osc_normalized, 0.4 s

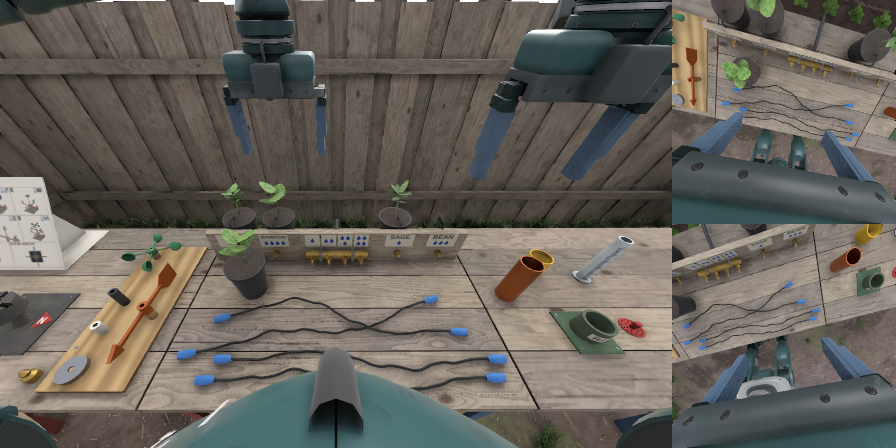R 353 -224 486, 1 0 -100, -3 -100 0, 100. L 473 85 464, 2 0 -100, 1 -100 0, 110. Base. Head 0 41. Camera 113 0 609, 75 0 -66, 0 -100 0

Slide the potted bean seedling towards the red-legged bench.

[0.025, -0.134, -0.482, -0.061, -0.055, -0.492, 0.23, -0.021, 0.137, -0.457, 0.151, -0.337, 0.210, -1.00, 0.000, 0.000, 0.000, 0.000, 0.000]
